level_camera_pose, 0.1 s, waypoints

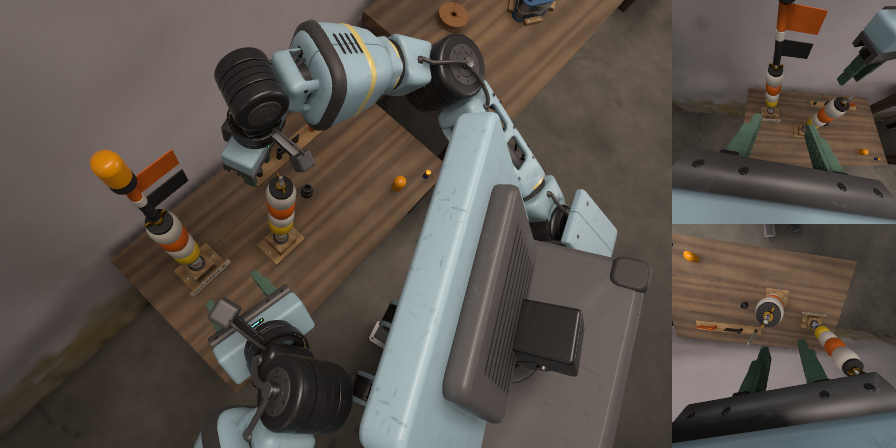R -52 619 297, -3 100 0, -39 -1 -92, 38. L -63 571 80, -42 71 56, 80 0 60, 60. Base. Camera 1698, 12 94 31, 99 -13 0
R487655324497600500461499408038 L484643270458571556580500560060 B500500500

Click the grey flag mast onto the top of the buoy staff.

R485656326496600499496499400038
